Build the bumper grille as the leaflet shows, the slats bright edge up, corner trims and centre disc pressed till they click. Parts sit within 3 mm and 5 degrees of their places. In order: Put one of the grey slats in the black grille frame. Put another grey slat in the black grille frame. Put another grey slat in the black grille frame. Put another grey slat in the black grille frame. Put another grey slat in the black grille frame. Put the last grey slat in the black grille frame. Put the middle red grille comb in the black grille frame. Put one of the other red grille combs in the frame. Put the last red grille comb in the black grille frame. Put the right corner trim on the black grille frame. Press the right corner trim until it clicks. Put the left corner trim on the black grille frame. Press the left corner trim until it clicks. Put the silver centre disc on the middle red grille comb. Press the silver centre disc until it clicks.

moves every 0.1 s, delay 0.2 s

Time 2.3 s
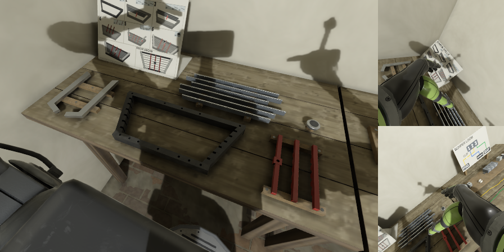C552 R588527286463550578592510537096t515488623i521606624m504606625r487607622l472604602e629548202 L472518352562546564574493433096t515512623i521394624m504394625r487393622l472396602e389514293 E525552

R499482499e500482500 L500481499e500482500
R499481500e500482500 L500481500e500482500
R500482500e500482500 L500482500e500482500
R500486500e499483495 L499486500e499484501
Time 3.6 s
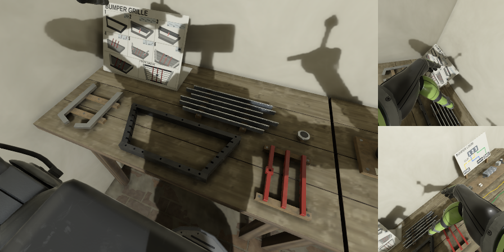C552 R588529286463550578592510537096t515488623i521606624m504606625r487607622l472604602e629547199 L472521352562546564574493433096t515512623i521394624m504394625r487393622l472396602e389514294 E525552

B500544509
B500548510
B500545509
B499535507
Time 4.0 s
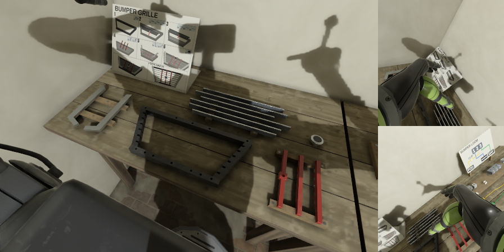C552 R587529287463550578592510537096t515488623i521606624m504606625r487607622l472604602e627547202 L471521352561546564574493433096t515512623i521394624m504394625r487393622l472396602e386515295 E525552

B499522504
hold
hold
hold
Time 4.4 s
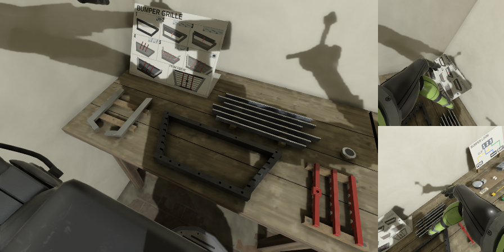C553 R588529286463551578592510537096t515488623i521606624m504606625r487607622l472604602e631547196 L473521351562546563574492433096t515512623i521394624m504394625r487393622l472396602e392513292 E525552

hold
hold
hold
hold
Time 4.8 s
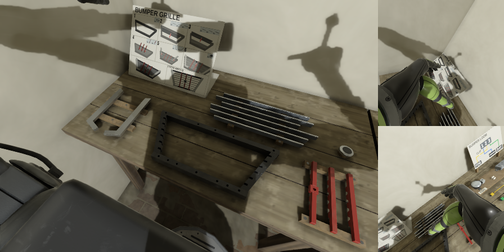C552 R588529286463550578592511537096t515488623i521606624m504606625r487607622l472604602e627547200 L472520352561546564574494433096t515512623i521394624m504394625r487393622l472396602e388514294 E525552

hold
hold
hold
E496501
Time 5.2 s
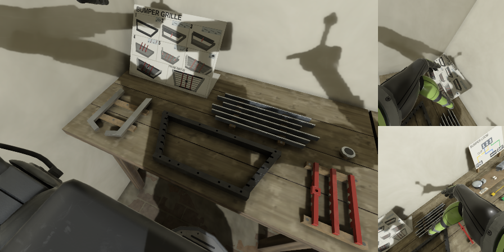C552 R588529286463550578592510537096t515488623i521606624m504606625r487607622l472604602e629547199 L472521352562546564574493433096t515512623i521394624m504394625r487393622l472396602e389514294 E525552

E477503
E451507
E431509
E431510
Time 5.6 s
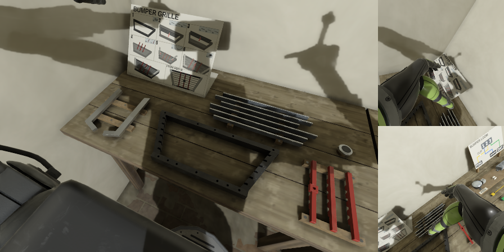C553 R586529289461550577591510540096t515488623i521606624m504606625r487607622l472604602e630547203 L469521351560546565576493435096t515512623i521394624m504394625r487393622l472396602e387514291 E523553

E453507
hold
hold
hold
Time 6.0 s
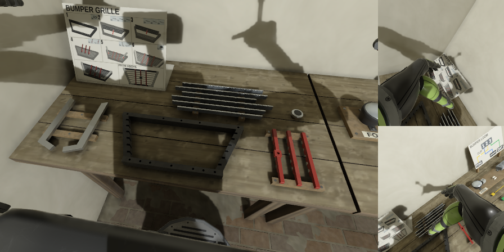C555 R567528311442550564577510563096t515488623i521606624m504606625r487607622l472604602e632547240 L438520339540546579590493458096t515512623i521394624m504394625r487393622l472396602e375513259 E508555

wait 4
Rr500499500
Ri501500500m501500500r500480501l501492504
Ri502500500m502500500r501448487l503463506
Ri502500500r502438457l507439486
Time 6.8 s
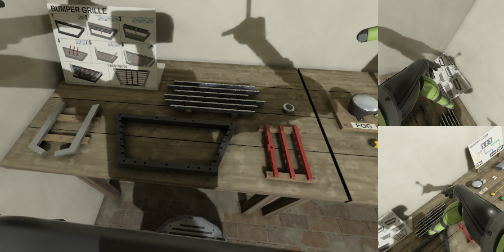C555 R565528313440550562575510565096t515488623i521606624m504606625r487605622l472604602e632546244 L435520338538546580592493461096t515512623i521394624m504394625r487393622l472396602e374513256 E506555

Rr502459447l506448460
Rl504475456
Rr501499488l500497475
Rr501500498l501500492
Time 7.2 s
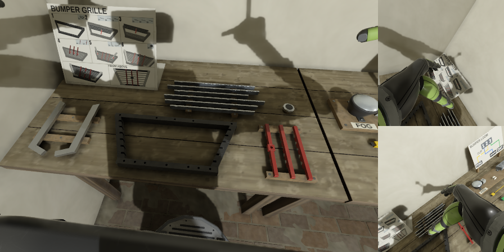C555 R565528313440550562575510565096t515488623i523606624m506606625r489540575l479539578e632546244 L435520338538546580592493461096t515512623i521394624m504394625r487393622l472396602e374513256 E506555

Rr500500498l501500498
Rr500501496l500500496 Lr500502500
Rr500500498 Li501500500m501500500r500520501l501508504
Rr500500499l500500498 Li502500500m502500500r501551487l503537506
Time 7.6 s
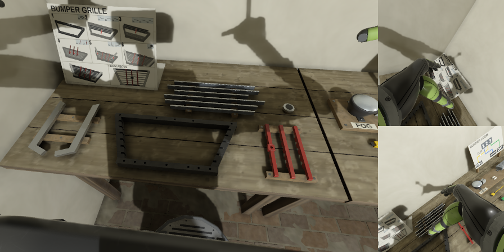C555 R565528313440550562575510565096t515488623i523606624m506606625r490540568l479539563e632546244 L435520338538546580592493461096t515512623i521394624m504394625r487393622l472396602e374513256 E506555

Li502500500r502562457l507561486
Lr502541448l506552460
Ll504526456
Ll500503475
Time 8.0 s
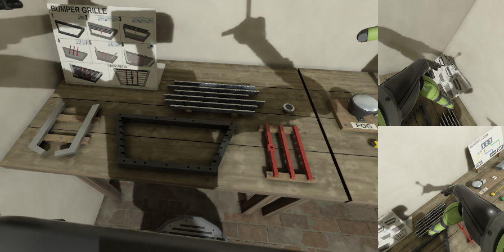C555 R565528313440550562575510565096t515488623i523606624m506606625r490540567l479539560e632546244 L435520338538546580592493461096t515512623i523395624m506394625r489456593l477449599e374513256 E506555

Ll501500492
Lr500500498l501500498
L498500500500499499500r500500498l501500498
L494500501499497495500r500500498l500500498
L488501503498495491500r500500498l500500498
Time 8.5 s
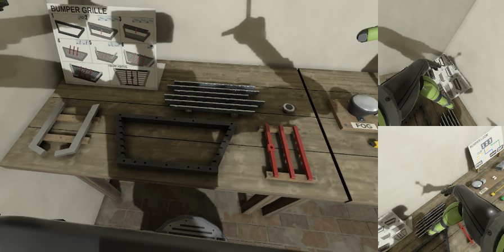C555 R565528313440550562575510565096t515488623i523606624m506606625r490540567l479539560e632546244 L435520338538546580592493461096t515512623i523394624m506394625r490460569l479462563e374513256 E506555

L482503505498493486500l500500498e496508494
L476506506497490482500e495510493
L471507506496487477500e493515494
L468511508495484473500e493516495
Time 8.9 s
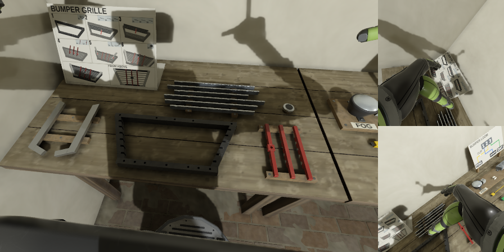C555 R565528313440550562575510565096t515488623i523606624m506606625r490540567l479539560e632546244 L430521339538543582593480468096t515512623i523394624m506394625r490460566l479461561e373515254 E506555

L465516509494482469500e492520495
L463521509493480465500e492524496
L463526509492478462500e493526498
L466531509491476461500e493527498
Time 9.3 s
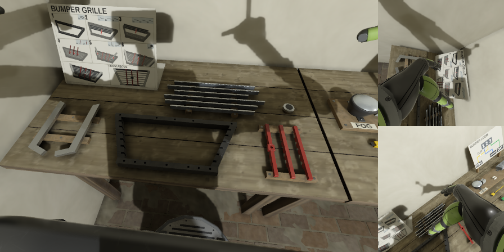C555 R565528313440550562575510565096t515488623i523606624m506606625r490540567l479539560e632546244 L415526343534534587581442491096t515512623i523394624m506394625r490460566l479461560e370523252 E506555

L470537509489475459500e495529502
L476542510487475458500e496531505
L483546511484475457500e498531509
L491548511482475458500e500531513
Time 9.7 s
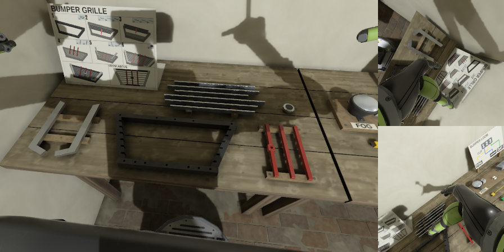C555 R565528313440550562575510565096t515488623i523606624m506606625r490540567l479539560e632546244 L398542348519530593521406526096t515512623i523394624m506394625r490460566l479461560e367540253 E506555

L500550512479475459500
Re500501502 L509548513477476461500e505529521
L518544513476478464500e509537529
Re499506508 L527543514473480465500e511532530
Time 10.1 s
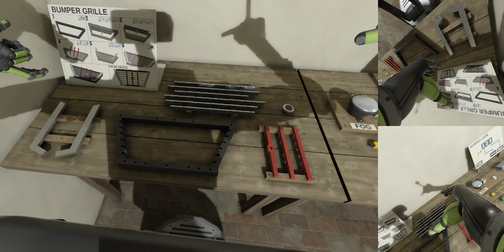C555 R565530313440550562575510565096t515488623i523606624m506606625r490540567l479539560e633548242 L395567353509548587449427546096t515512623i523394624m506394625r490460566l479461560e368554259 E506555

L530534514472481469500e512519528
L533531512471483473500e513514527
L535526512472486477500e515512528
L534519512473487480500e516510528
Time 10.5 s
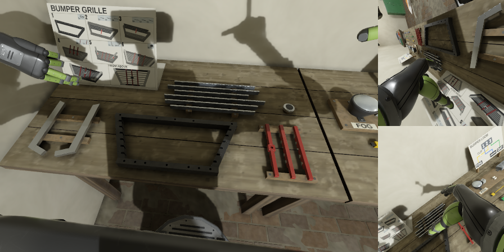C555 R565528313440550562575510565096t515488623i523606624m506606625r490540567l479539560e632546244 L407584359517574565411483543096t515512623i523394624m506394625r490460566l479461560e373563272 E506555

L534515511474489483500e516506527
L532511509476490487500e515503525
L528506508478491490500e514500522
L525503508480492492500e514497521
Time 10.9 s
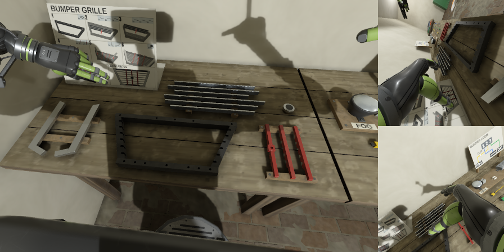C555 R565528313440550562575510565096t515488623i523606624m506606625r490540567l479539560e632547243 L420593363530587538406522526096t515512623i523394624m506394625r490460566l479461560e378565281 E506555

L522501508483494494500e514497519
L518500506486495496500e512498516
L514499505488495497500e509497512
L510498504492496498500e507497510
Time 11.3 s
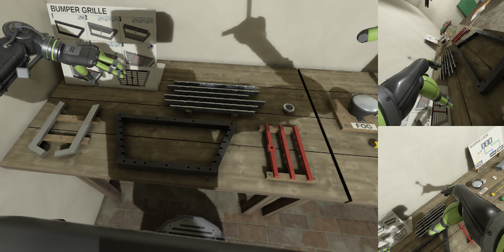C555 R565528313440550562575510565096t515488623i523606624m506606625r490540567l479539560e632547243 L432595366539591514408539505096t515512623i523394624m506394625r490460566l479461560e385565291 E506555

L506498502495498498500e505498506
L503499500
hold
hold
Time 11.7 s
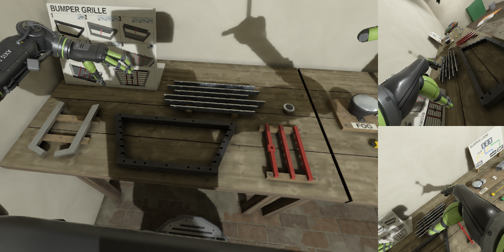C555 R565528313440550562575510565096t515488623i523606624m506606625r490540567l479539560e632546243 L437595368542591503410542494096t515512623i523394624m506394625r490460566l479461560e388563295 E506555

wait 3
L499498498
hold
L500498498
hold
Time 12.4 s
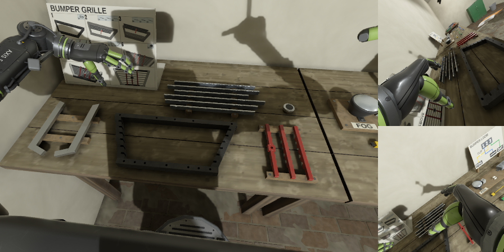C555 R565528313440550562575510565096t515488623i523606624m506606625r490540567l479539560e632546243 L437595368542591503410543494096t515512623i523394624m506394625r490460566l479461560e388563295 E506555

hold
R496506505499498497500t500503501i500496501m500496500 L495504501t500497501i500504501m500504500
R491515513499497494500t500512501i500485501m500488500 L490509503t500488501i500515501m500512500
R486524522498495490500m500488500 L485515505m500512500
R482531528497493487500t500512500i501489500m500488500 L481519507499500501500t500488500i501511500m500512500
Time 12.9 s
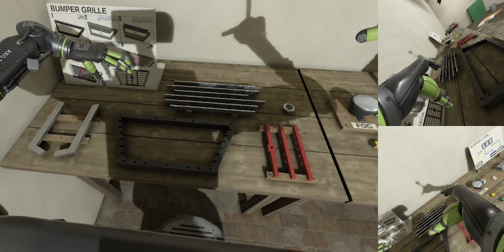C555 R564530315440552560574508566096t515489624i523602625m506604625r490540567l479539560e631548248 L435596368542591503410542494096t515511624i523398625m506396625r490460566l479461560e388564295 E506555

R479536531497492486500t500511500i501489500m500488500 L483517506t500489500i501511500m500512500
R478538532497492485500t500513500i500488500m500488500 L489511504t500487500i500512500m500512500
R478537532497491484500t500513500i500489500m500488500 L494505500t500487500i500511500m500512500
R478537532497491484500t500511500i500488500m500488500e482513532 Lt500489500i500505500m500511500
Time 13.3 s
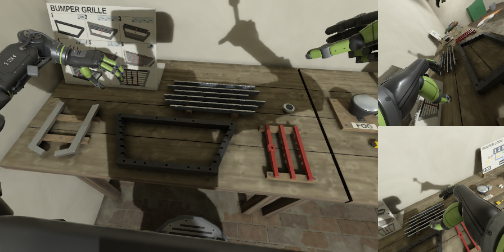C555 R557543325444564553568499573069t515504624i524587626m506589625r490540567l479539560e628552258 L429603370542591502409542493069t515496624i524413626m506411625r490460566l479461560e392565298 E506555

R478537532498492485500t500510500i500488500m500488500e480512530 L500498498t500496500i500505500m500505500
R478538532498492485500t500509500i500487500m500488500e478513529 Lt500498500i500504500m500504500
R478538533497492485500t500510500m500488500 Lt500497500
R479538533497492485500t500510500i500494500m500495500 Lt500494499i500503499m500504499r500500499l500500499
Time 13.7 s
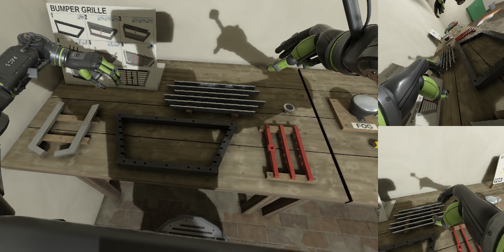C555 R546562341456580542555487583035t515520624i524569626m506572625r490540567l479539560e617560276 L427605371542591502409542493043t515483624i524425626m506425625r490460566l479461560e393566298 E506555

R479538532497491484500t500509500i500496500m500494500 Lt500498500i500500499m501501500r500499500
R478537532497491484500t500504499i499495499m500496499r500500499l500500499 Li500499500
R478537532498492485500t501514495i498490497m500490496r500500497l500500498e471507524 Lr500500501
R479538532498492485500t500504499i500497499m500498499r500500499l500500499e471505522 Lm500499500
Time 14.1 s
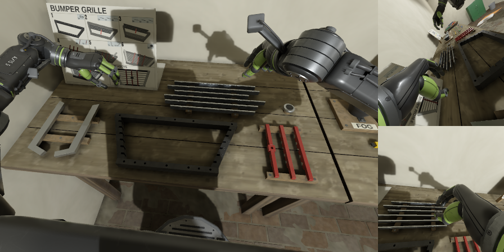C555 R538578354469589533541481589017t515530625i524561626m506563626r490540567l479539560e609564284 L427605371542591502409542493036t515479624i524428625m506428625r490460565l478461560e393566298 E506555

R479537533498491485500t501511497i500496499m500496499r500501498l500500498e468504522
R479537532497492486500t501514495i499495498m500495498r500500497l501500497
R482537527498493488500t500496501i500503501m500501501r500500501l500500501
R486535522499494490500t499490504i501506502m500505503
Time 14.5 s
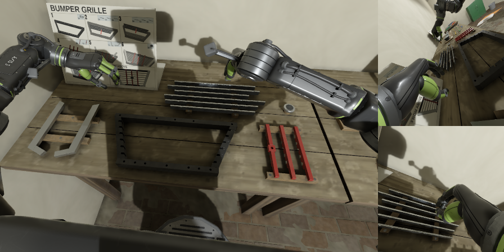C555 R527597370490596525522477595000t516542621i523554624m506556623r490540564l478539558e592567297 L427605370542591502409542493039t515480624i524426625m507426625r490460566l478461559e393566298 E506555

R491533516499496492500m500506503l500500502
R495530509500498495500r500500501l500500501e483509504
R499526504i500501500e491509500
R501521501
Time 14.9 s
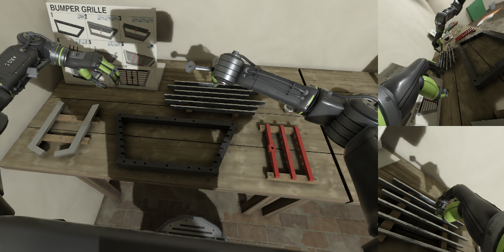C555 R521611378501598522511478597009t515535624i524559625m506559625r490540565l478539559e583570300 L428605370542591502409542493039t515480624i524426625m507426625r490460566l478461559e393565298 E506555

R501512499500499500500
hold
hold
hold
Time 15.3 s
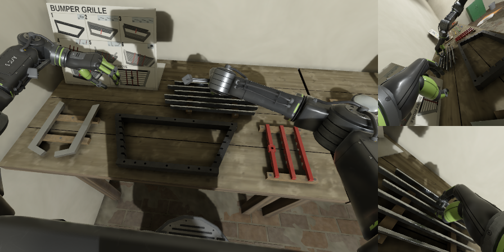C555 R521621380503597522510478597011t515534625i524560625m506560626r490540566l478539560e581574300 L428605370542591502409542493039t515480624i524426625m507426625r490460566l478461559e393566298 E506555

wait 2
R502498498 L502498499
R502497498
L502498498
hold
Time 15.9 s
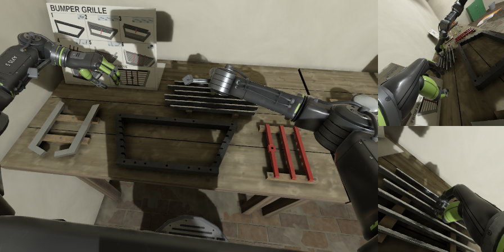C555 R521621380503597522510478597011t515534625i524560625m506560626r490540566l478539560e581574299 L428605371542591502409542493039t515480624i524426625m507426625r490460566l478461559e393566298 E506555

hold
R500505500
R499511501500499501500
R500513500
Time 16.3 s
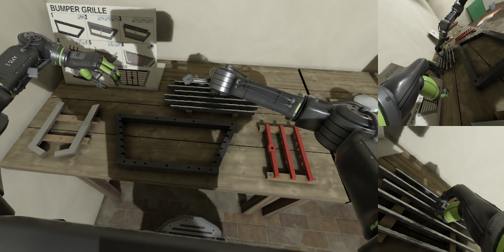C555 R521621380503597522510477597011t515534625i524560625m506560626r490540566l478539560e581574299 L428605370542591502409542493039t515480624i524426625m507426625r490460566l478461559e393566298 E506555

R501511499
R501506498
hold
hold
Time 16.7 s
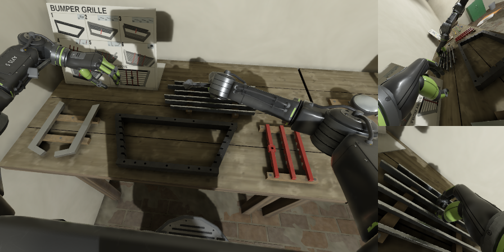C555 R521626380502598522509478597011t515534625i524560625m506560626r490540566l478539560e580577299 L428605370542591502409542493039t515480624i524426625m507426625r490460566l478461559e393566298 E506555

Rt500506500i500495500m500494500
hold
Rt500506500i500494500m500494500
Rt500501499i500494499m500499499
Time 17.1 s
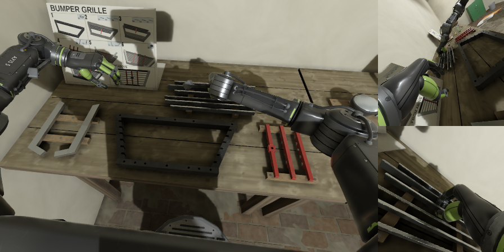C555 R521626380502597522509478597006t515536625i524558626m506557626r490540566l478539560e580577299 L428605370542591502409542493039t515480624i524426625m507426625r490460566l478461559e393566298 E506555

Rt501511496i499496498m500495497
Rt503527488i497490495m499488493r500501498l501501498
Rt505539479i496484492m499483490r500500497
Rt506541476i496482491m499481489l501501497
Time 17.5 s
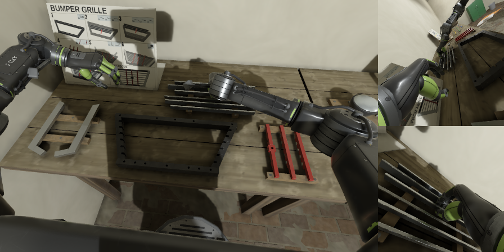C555 R521626380502598522509478597001t515538625i524554625m506554625r490540566l478539559e580577299 L428605370542591502409542493039t515480624i524426625m507426625r490460566l478461559e393566298 E506555

Rt506540477r500500497
Rr500500497l500500498
Ri496482491r500500497l500500498
Ri496481491r500500497l500500498
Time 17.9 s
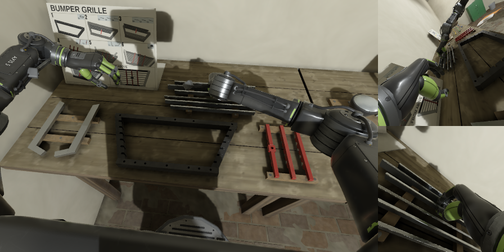C555 R521627380502598522509478597000t515540624i523554625m505554625r490540561l479540556e580577299 L428605370542591502409542493039t515480624i524426625m507426625r490460566l478461559e393566298 E506555

hold
R501497500r500501497l500501498
R501490500
R501481500
R501473500r499501499l500501498e502486505
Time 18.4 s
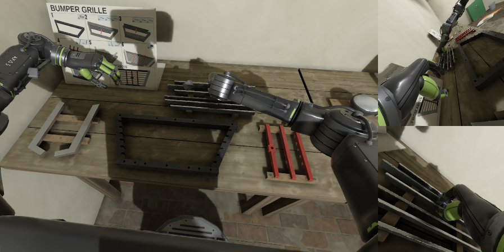C555 R521626380502598522509478597000t515540624i524553625m505554625r491540558l479540553e580577299 L428605370542591502409542493039t515480624i524426625m507426625r490460566l478461559e393566298 E506555

R499470497e502484505
R496472491e502487504
R492477483r500502499
R485488471499500500500
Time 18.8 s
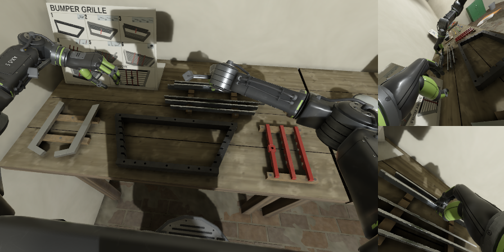C555 R520616380502597522509478597000t515540624i524553625m506554625r490542556l478542551e582572300 L428605370542591502409542493039t515480624i524426625m507426625r490460566l478461559e393566298 E506555

R479496461498500500500
R475501455498500500500
R475502454498500500500e489506502
R475502454497500500500e486505503
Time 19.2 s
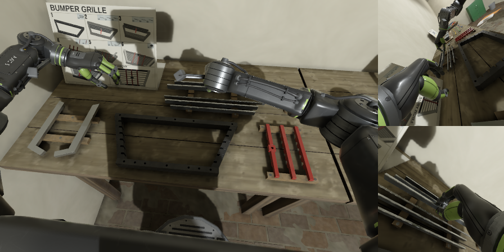C555 R514610368502598521509479597000t515540624i524553625m506554625r490543556l478542551e582571300 L428605370542591502409542493039t515480624i524426625m507426625r490460566l478461559e393565298 E506555

R475502454e482507503
R474502454498500500500e479509503
R475502454497501500500e476510503
R475502453e473511502
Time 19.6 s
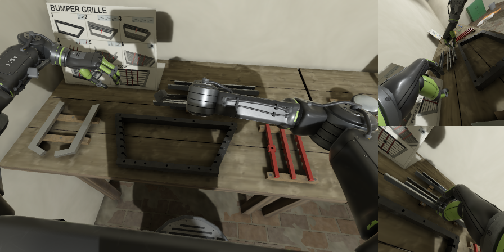C555 R503611348502598519509481598000t515540624i524553625m506554625r490543556l478542551e577574301 L428605370542591502409542493039t515480624i524426625m507426625r490460566l478461559e393565298 E506555

R474502454498500500500e470511501
R475502454498500500500e468512500
R476502454497500500500e466508500
R478504460e468492505
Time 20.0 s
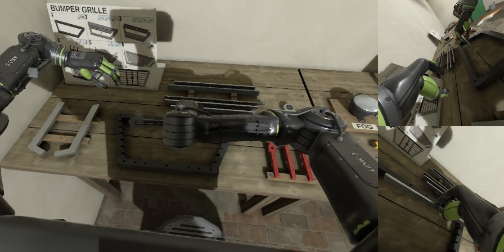C555 R492613328501599516510484598000t515540624i524553625m506554625r490543556l478542551e566579302 L428605371542591502409542493039t515480624i524426625m507426625r490460566l478461559e393566298 E506555

R482509467e472480509
R490514480499501500500e483488505
R496515491e494507497
R500509496e501511496
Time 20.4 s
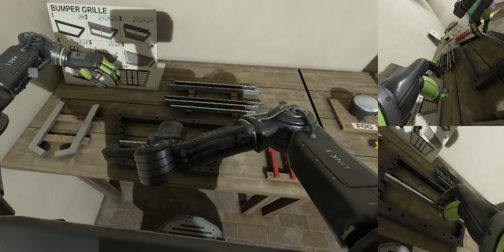C555 R482616310502599514510486599000t515540624i524553625m506554625r490543556l478542551e551576304 L428605371542591502409542493039t515480624i524426625m507426625r490460566l478461559e393565298 E506555

R502503498
hold
hold
hold
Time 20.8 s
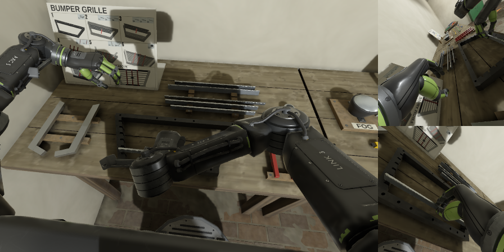C555 R482620308501599512511487599000t515540624i524553625m506554625r490543556l478542551e551579303 L428605371542591502409542493039t515480624i524426625m507426625r490460566l478461559e393566298 E506555

Ri495480490m499482489
R502499498501499500500
R503498496503499501500e500497501
R503499495503500501500e499496502
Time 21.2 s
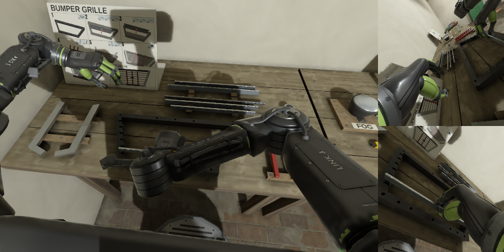C555 R482620308501599512510487599000t515540624i523554625m506554625r490543556l478542551e551579303 L428605371542591502409542493039t515480624i524426625m507426625r490460566l478461559e393566298 E506555

R503501496502500500500
R501502498
R501503499e501506497
R501504499e501509496
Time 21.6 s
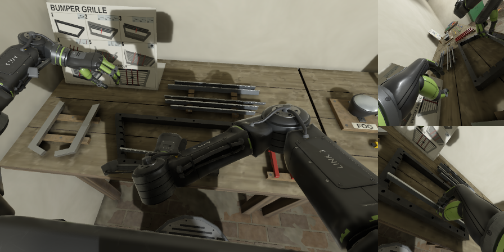C555 R483620307501599516510484598000t515540624i522554625m506553625r490543556l478542551e551578303 L428605371542591502409542493039t515480624i524426625m507426625r490460566l478461559e393565298 E506555

R501504499e501508496
R501504499e501506497
R501499499e499496502
hold
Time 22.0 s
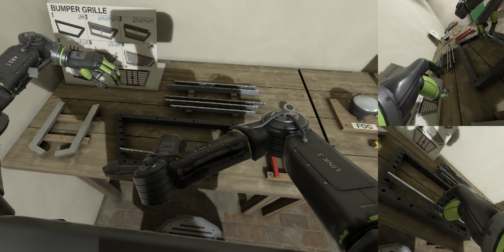C555 R482621308501599516510484598000t515540624i522554625m506553625r490543556l478542551e551581302 L428605371542591502409542493039t515480624i524426625m507426625r490460566l478461559e393566298 E506555

hold
hold
hold
hold
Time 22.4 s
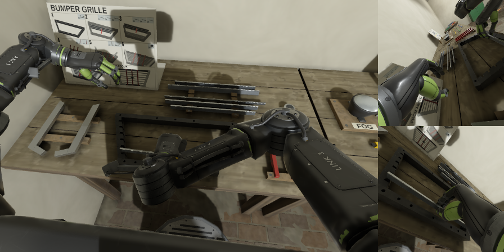C555 R482621307501599516510484598000t515540624i522554625m506553625r490543556l478542551e551580302 L428605371542591502409542493039t515480624i524426625m507426625r490460566l478461559e393566298 E506555

R501496499e497494502
R501493499e498490504
Re498492503
hold
hold
